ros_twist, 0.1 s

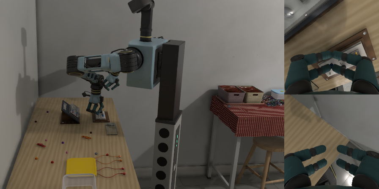R 412 -392 83, 39 -17 -91, -42 -91 0, 21, tips 19 -19 109, 19 18 109, -19 18 109, -19 -18 109. L 354 -40 23, 4 0 -100, -9 -100 0, 0, tips 19 7 108, 19 -7 108, -19 -9 109, -19 9 109. Base. Camera -456 1812 765, 26 -92 -29, -96 -29 6

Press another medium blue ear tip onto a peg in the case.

right_twist: {linear: {x: 0.000, y: 0.000, z: 0.000}, angular: {x: 0.00, y: 0.00, z: 0.00}}
right_gripper: {position: 0.021}
right_thumb: {thumb_x: 0.000, thumb_y: 0.000, thumb_z: 0.000}
right_index: {index_x: 0.000, index_y: 0.000, index_z: 0.000}
right_middle: {middle_x: 0.000, middle_y: 0.000, middle_z: 0.000}
right_ring: {ring_x: 0.000, ring_y: 0.000, ring_z: 0.000}
left_twist: {linear: {x: -0.002, y: -0.006, z: -0.014}, angular: {x: 0.00, y: 0.00, z: 0.00}}
left_gripper: {position: 0.000}
left_thumb: {thumb_x: 0.000, thumb_y: 0.000, thumb_z: 0.000}
left_index: {index_x: 0.000, index_y: 0.000, index_z: 0.000}
left_middle: {middle_x: 0.000, middle_y: 0.000, middle_z: 0.000}
left_ring: {ring_x: 0.000, ring_y: 0.000, ring_z: 0.000}
cmd_vel: {linear: {x: 0.000, y: 0.000}, angular: {z: 0.00}}
